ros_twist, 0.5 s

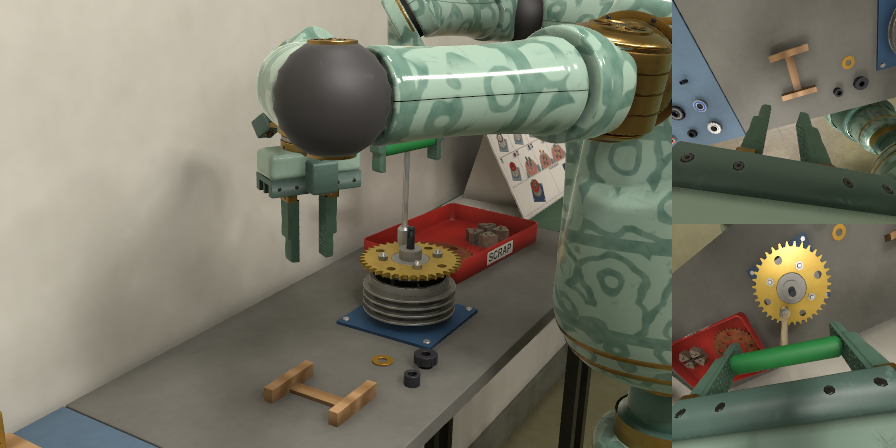R 415 -26 1085, -1 -1 -100, 28 96 -1, 104. L 359 305 1053, 0 0 -100, -50 -86 0, 32. Base. Camera -196 1081 1402, 53 -79 -32, -83 -56 0

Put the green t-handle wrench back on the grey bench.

right_twist: {linear: {x: -0.007, y: 0.008, z: 0.054}, angular: {x: 0.35, y: -0.04, z: -0.68}}
right_gripper: {position: 0.093}
left_twist: {linear: {x: 0.064, y: -0.163, z: 0.079}, angular: {x: -0.52, y: 0.43, z: 1.46}}
left_gripper: {position: 0.032}
cmd_vel: {linear: {x: 0.000, y: 0.000}, angular: {z: 0.000}}
